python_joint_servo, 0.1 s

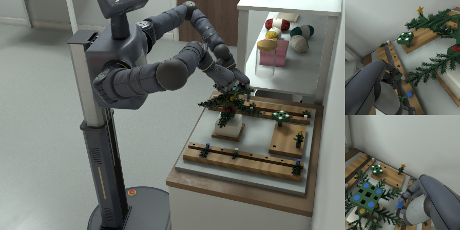R joints 120 31 -105 127 71 -74 116, 461 -31 276, 4 24 -97, 98 -18 0, 2, tips 15 33 124, 16 56 126, 6 45 63, -10 42 56, -22 42 51. L joints 95 64 -116 118 55 -36 65, 504 202 102, -5 -26 -96, -98 20 0, 50, tips 15 -2 124, 15 -91 126, 7 -44 74, -10 -40 66, -21 -39 60. Torso joints 727. Base. Camera 559 -1404 1100, -19 81 -56, 98 19 -5
right.servo_j([2.091, 0.534, -1.836, 2.209, 1.235, -1.295, 2.019])
right.gripper.move(0.002)
right.move_thumb(0.015, 0.033, 0.124)
right.move_index(0.016, 0.056, 0.126)
right.move_middle(0.006, 0.045, 0.063)
right.move_ring(-0.010, 0.042, 0.056)
right.move_little(-0.022, 0.042, 0.051)
left.servo_j([1.663, 1.116, -2.022, 2.061, 0.968, -0.636, 1.143])
left.gripper.move(0.050)
left.move_thumb(0.015, -0.002, 0.124)
left.move_index(0.015, -0.091, 0.126)
left.move_middle(0.007, -0.044, 0.074)
left.move_ring(-0.010, -0.040, 0.066)
left.move_little(-0.021, -0.039, 0.060)
torso.move(0.727)
base.move(0.000, 0.000, 0.000)

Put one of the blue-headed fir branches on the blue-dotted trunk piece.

right.servo_j([2.112, 0.405, -1.789, 2.101, 1.304, -1.321, 2.032])
right.gripper.move(0.000)
right.move_thumb(0.016, 0.044, 0.121)
right.move_index(0.018, 0.044, 0.121)
right.move_middle(0.006, 0.044, 0.063)
right.move_ring(-0.011, 0.042, 0.057)
left.servo_j([1.590, 1.101, -2.012, 2.040, 0.854, -0.613, 1.248])
left.move_middle(0.007, -0.043, 0.073)
